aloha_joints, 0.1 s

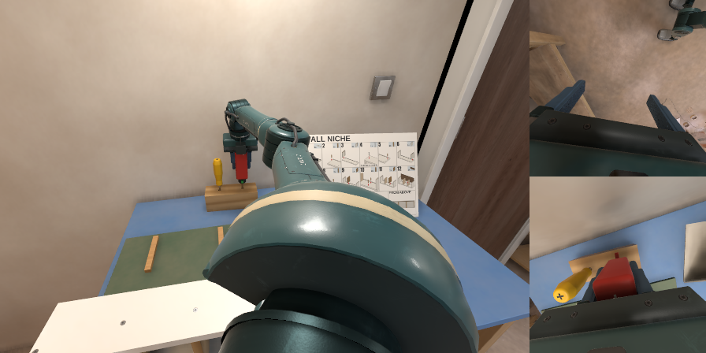R joints 76 73 -68 30 -103 80 -160, 372 -782 965, 9 -17 -98, -90 -43 -1, 42. L joints 83 70 -88 95 -92 85 -66, 457 402 939, 1 -1 -100, -100 2 -1, 110. Torso joints 412. Base. Head -72 31. Camera 57 -86 1364, 27 -82 -51, -95 -31 0
[1.443, 1.216, -1.535, 1.650, -1.613, 1.477, -1.153, 1.00, 1.327, 1.281, -1.185, 0.515, -1.798, 1.402, -2.788, 0.38, 0.412, 0.000, 0.000, 0.000, -1.256, 0.533]

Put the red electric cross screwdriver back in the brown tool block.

[1.443, 1.216, -1.535, 1.650, -1.613, 1.477, -1.153, 1.00, 1.323, 1.285, -1.186, 0.523, -1.798, 1.393, -2.784, 0.29, 0.412, 0.000, 0.000, 0.000, -1.253, 0.534]
